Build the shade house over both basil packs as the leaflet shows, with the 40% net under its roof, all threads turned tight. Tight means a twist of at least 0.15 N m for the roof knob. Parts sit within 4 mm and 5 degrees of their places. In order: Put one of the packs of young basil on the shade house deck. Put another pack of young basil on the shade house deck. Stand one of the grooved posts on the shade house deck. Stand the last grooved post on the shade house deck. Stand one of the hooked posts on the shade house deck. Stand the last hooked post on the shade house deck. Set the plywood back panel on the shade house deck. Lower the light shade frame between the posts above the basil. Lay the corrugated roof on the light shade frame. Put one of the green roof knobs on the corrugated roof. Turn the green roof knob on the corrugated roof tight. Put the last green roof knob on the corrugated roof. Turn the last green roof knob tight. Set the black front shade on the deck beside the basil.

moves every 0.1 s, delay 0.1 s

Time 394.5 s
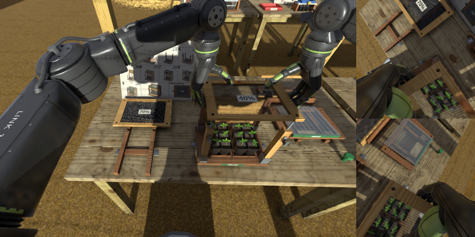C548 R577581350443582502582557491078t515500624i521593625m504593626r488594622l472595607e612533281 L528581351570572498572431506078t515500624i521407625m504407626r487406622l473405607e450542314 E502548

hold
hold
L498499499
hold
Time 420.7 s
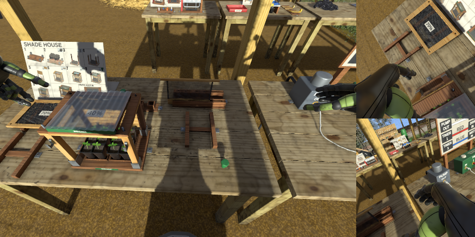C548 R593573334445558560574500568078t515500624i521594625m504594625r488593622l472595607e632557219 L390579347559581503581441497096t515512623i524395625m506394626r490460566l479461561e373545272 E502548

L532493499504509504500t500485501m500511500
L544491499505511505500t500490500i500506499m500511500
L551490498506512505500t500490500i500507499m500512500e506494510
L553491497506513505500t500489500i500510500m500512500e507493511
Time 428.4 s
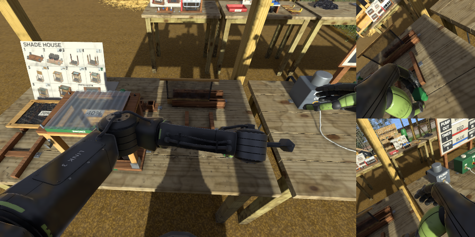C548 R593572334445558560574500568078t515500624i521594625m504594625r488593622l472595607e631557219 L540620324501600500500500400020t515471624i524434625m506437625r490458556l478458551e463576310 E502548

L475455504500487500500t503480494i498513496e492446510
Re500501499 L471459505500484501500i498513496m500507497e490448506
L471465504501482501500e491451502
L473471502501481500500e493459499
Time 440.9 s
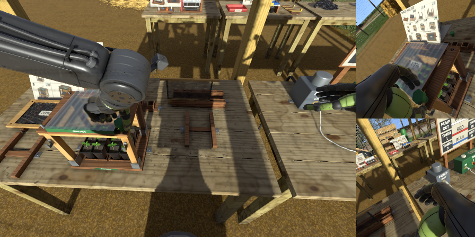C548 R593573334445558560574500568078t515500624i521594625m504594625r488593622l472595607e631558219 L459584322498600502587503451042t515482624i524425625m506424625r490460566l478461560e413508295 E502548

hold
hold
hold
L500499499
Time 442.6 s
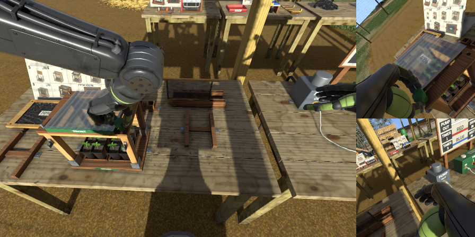C548 R593573334445558560574500568078t515500624i521594625m504594625r488593622l472595607e631558219 L459583322497600502595504469022t515471624i523434625m506434625r490460564l479461558e418506296 E502548

L499499499499509500500t501485496i499509498m500509497r500500497l501500497
L498500499498529500500r500500497
L497500498498545501500r500500497l500500498e469501485
L496500498498550501500t501484495r500500497l500500498
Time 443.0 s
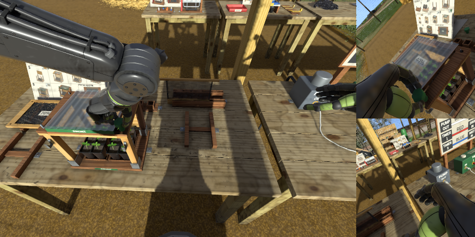C548 R593573334445558560574500568078t515500624i521594625m504594625r488594622l472595607e631558219 L459583322497600502587503451021t515471624i524435625m506435625r490460561l479461555e414506294 E502548

L497501499498551501500
L498502500498551500500i499507498r500499498l500499498e450521473
L498502500498550500500
L499502500498550501500
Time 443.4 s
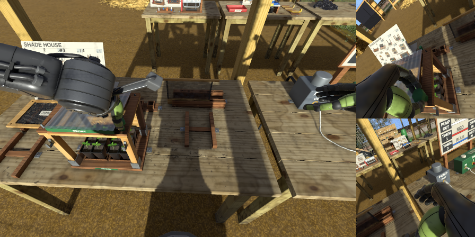C548 R593572334445558560574500568078t515500624i521594625m504594625r488593622l472595607e631558219 L459583323497600502529503404020t516471624i524435625m507436625r491460558l479461553e395512285 E502548

L499502500498548501500r499499499l500499499e461531471
L499502500498545500500
L499502500498542500500
L500502501498540500500r500498499l500499500
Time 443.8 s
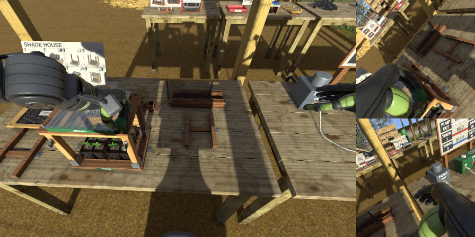C548 R593572334445558560574500568078t515500624i521594625m504594625r488593622l472595607e631558219 L459583323496600502459501409020t516471624i524435625m506436624r490459556l478459551e379524273 E502548

L500502501498540500500
L500502501497540500500e497519506
L500502501497541500500
L500502500497542501500
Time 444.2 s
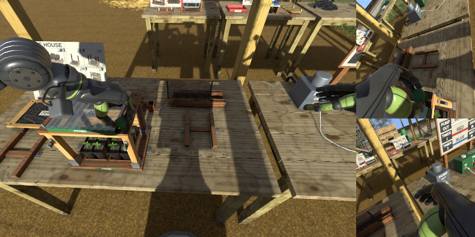C548 R593573334445558560574500568078t515500624i521594625m504594625r488593622l472595607e631558220 L459583324497600503415499448020t516471624i524436625m506436624r490457556l478458551e375532271 E502548

L501502500498546501500
L501502500497549501500t499483495m499506498
L501502500497551501500e525500535
L502501499497552501500
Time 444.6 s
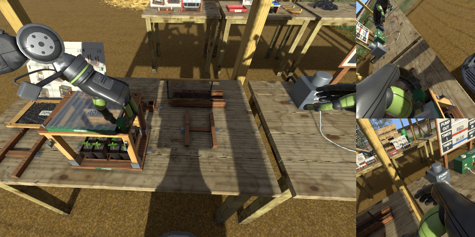C548 R593572334445558560574500568078t515500624i521594625m504594625r488593622l472595607e631558219 L459583324497600503401497513020t516471624i524436625m506436624r490457556l478458551e380536281 E502548

L502501499497551502500
L501501498497552502500e536499534
L501501498497552502500
L501501497498551502500e537498527
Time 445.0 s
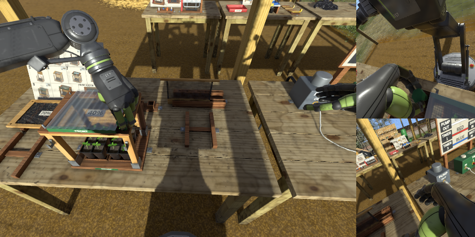C548 R593573334445558560574500568078t515500624i521594625m504594625r488593622l472595607e631558219 L460584324498600503438496579020t516471624i524436625m505436624r490457556l478458551e393535295 E502548

L501500497498551502500
L500500497498550503500e534486516
L499500498498534502500e525482508
L499500498499514501500
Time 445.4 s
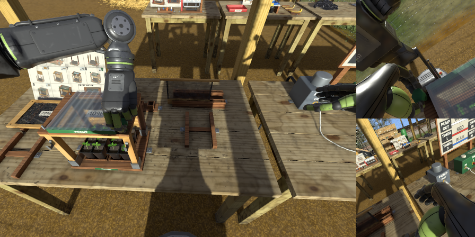C548 R593573334445558560574500568078t515500624i521594625m504594625r488593622l472595607e631558219 L460584323498600503509497600020t516471624i524436625m505436624r490457556l478458551e407533304 E502548

hold
hold
Lt499486496m501505499
Lt500494499i499503500m500502500
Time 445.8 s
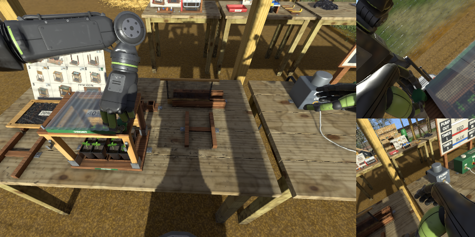C548 R593572334445558560574500568078t515500624i521594625m504594625r488593622l472595607e631558219 L460584323498600502522498598020t515471624i524435625m505436624r490457556l478458551e409530305 E502548

Lt500501500i500499500m500499500
Lt500503500i500497500m499497500
Lt500504500i500495500m500496500
Lt500509500i500490500m500491500r500502504l501502502
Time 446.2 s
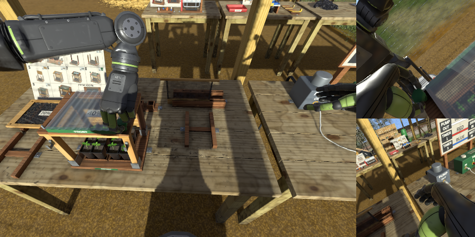C548 R593572334445558560574500568078t515500624i521594625m504594625r488593622l472595607e631558219 L460584323498600502521498598024t515473624i524434625m505434624r490457556l478458551e409530305 E502548

Li500492500r500501504l500501503
Lt500505500i500496500r500502507l500502506
Lm501498501
Lr500501505l500500503
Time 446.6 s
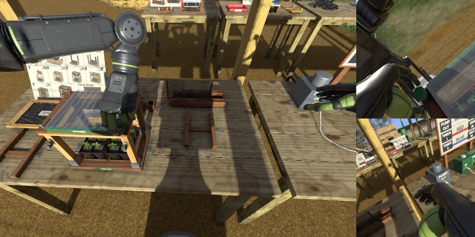C548 R593572334445558560574500568078t515500624i521594625m504594625r488594622l472595607e631558219 L460584323497600502521498598041t515481624i524425625m506426624r490459560l478460555e410530305 E502548

L499499499500499500500r500500502l501500502
L499499500501483500500r500500502
L498499500501462499500e480499489
L497500500502451498500l500500501
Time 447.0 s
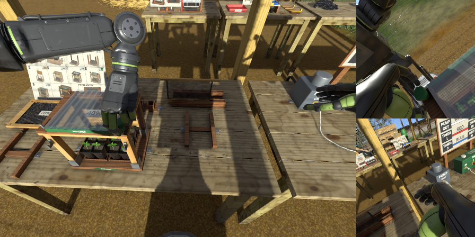C548 R593573334445558560574500568078t515500624i521594625m504594625r488593622l472595607e631558219 L460584323497600502511498599042t515482624i524425625m506425625r490460565l479461559e408530304 E502548

L496499500502449498500
L497499500502449498500e465501474
L498499499502449498500
L498499499502449498500e466500467
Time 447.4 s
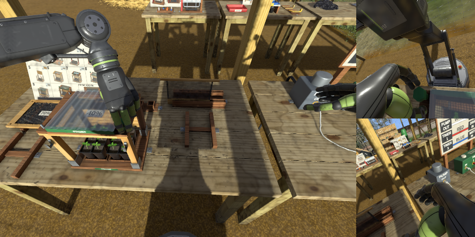C548 R593573334445558560574500568078t515500624i521594625m504594625r488593622l472595607e631558219 L460584323497600502441496581042t515482624i524425625m506425625r490460566l478461559e395531295 E502548

L497499499502448498500
L497499499502448499500e471498463
L497499499502449499500
L498499499502453498500
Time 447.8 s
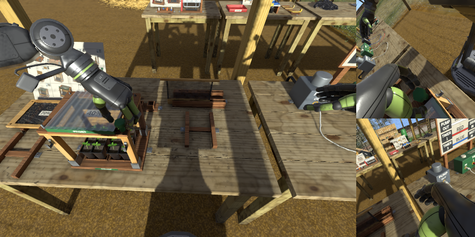C548 R593573334445558560574500568078t515500624i521594625m504594625r488593622l472595607e631558219 L459584324496600502401496516042t515482624i524425625m506425625r490460566l478461559e381531281 E502548

L499499498502457498500e488493475
L499499498502459499500
L499498498502460499500
L499499498501461499500e499495495
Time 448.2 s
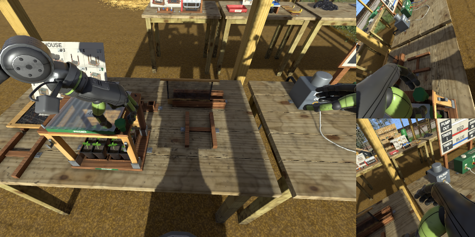C548 R593573334445558560574500568078t515500624i521594625m504594625r488594622l472595607e631558219 L458584324497600502413498451042t515482624i524425625m506425625r490460566l478461559e376528270 E502548

L499499498501461499500
L499499499502460499500
L499498499502458500500
L499499498502455499500
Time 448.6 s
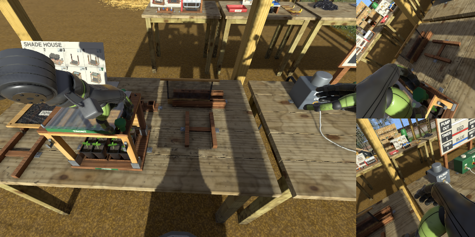C548 R593572334445558560574500568078t515500624i521594625m504594625r488593622l472595607e631558219 L458584323497600502454500411042t515482624i524425625m506425625r490460566l478461559e378523270 E502548

L499499499502452499500
L499499499502450499500e548468532
L500499499502448500500
L500499498501448500500
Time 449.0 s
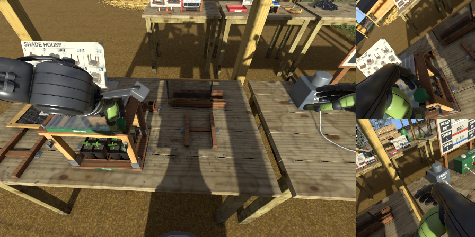C548 R593572334445558560574500568078t515500624i521594625m504594625r488593622l472595607e631558219 L458584323498600502522503403042t515482624i524425625m506425625r490460566l478461559e393512282 E502548

L500499498501448499500e550485525
L500499498502448499500
L500499497502452499500
L500499498501470500500
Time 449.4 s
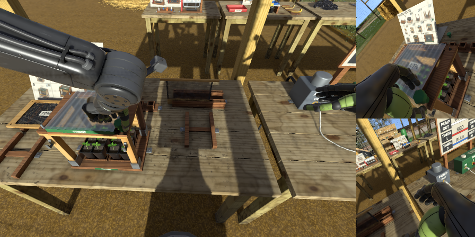C548 R593573334445558560574500568078t515500624i521594625m504594625r488593622l472595607e631558219 L458584322497600503584504446042t515482624i524425625m506425625r490460566l478461559e413505293 E502548

L499499499500489500500
hold
hold
hold
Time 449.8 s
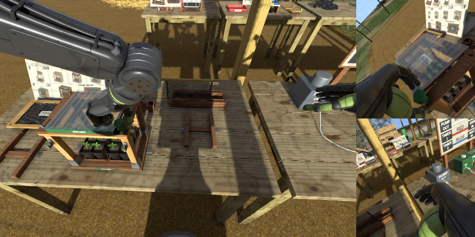C548 R593573334445558560574500568078t515500624i521594625m504594625r488593622l472595607e631558219 L458584322497600503595504470042t515482624i524425625m506425625r490460566l478461559e418505295 E502548

hold
L499500499
hold
hold
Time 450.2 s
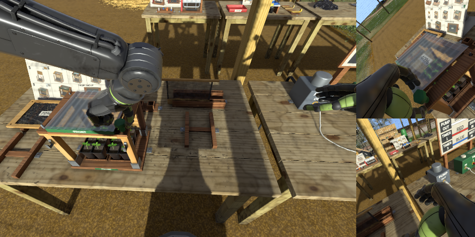C548 R593573334445558560574500568078t515500624i521594625m504594625r488593622l472595607e631558219 L458584322497600502595504470042t515482624i524425625m506425625r490460566l478461559e418505295 E502548

hold
Lt500488500i500511500m500512500
hold
Lt500489500i500512500m500513499
Lt500503500i500505500m500506500
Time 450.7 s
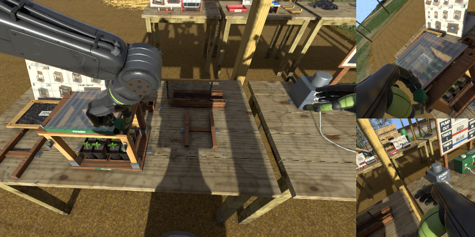C548 R593573334445558560574500568078t515500624i521594625m504594625r488593622l472595607e631558219 L458584322497600502595504470023t515473625i524434625m507435626r490460566l478461559e418505295 E502548

Lt500497499i499501499m500501499
Lt501487496i499502498m500502498r500500498l500500498
Lt502479494i499505498m499505497r500500497l501500497
Li499508498m499507497r500500497
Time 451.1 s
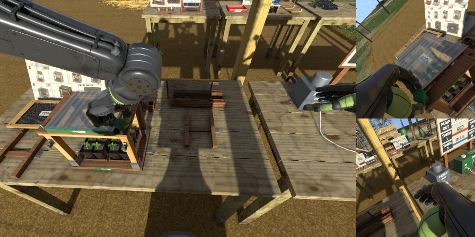C548 R593573334445558560574500568078t515500624i521594625m504594625r488593622l472595607e631558219 L458584322497600502595504470021t515472624i524435625m507437625r490460565l478461558e418505295 E502548

Li498509498m499508497r500500497l501499498
Lr500500497l501500498
L498499499499511500500m500508497r500500497l500500498
L498500500498532500500r500500497l500500498e482499489
L498500500498546501500
